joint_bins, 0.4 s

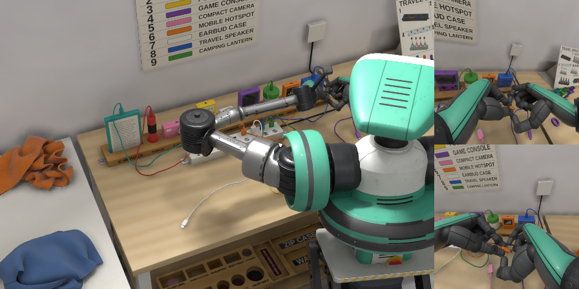R joints 75 49 -68 114 65 -46 70, 522 0 139, -11 66 -75, 99 16 0, 17, tips 17 23 106, 18 65 107, 6 44 72, -10 41 64, -22 39 56. L joints 94 53 -89 128 36 -53 127, 518 8 162, 20 -73 -65, -95 -29 4, 0, tips 13 -36 127, 16 -53 126, 7 -44 63, -10 -42 57, -22 -41 51. Torso joints 199. Base. Camera -926 533 1324, 73 -9 -67, -12 -99 1

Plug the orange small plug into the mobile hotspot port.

128 130 129 128 130 129 126 35 129 131 127 128 128 128 128 127 129 128 128 128 128 128 128 128 128 128 128 128 128 128 0 128 128 128 128 128 128 128 128 128 128 128 128 128 128 128 128 128 128 128
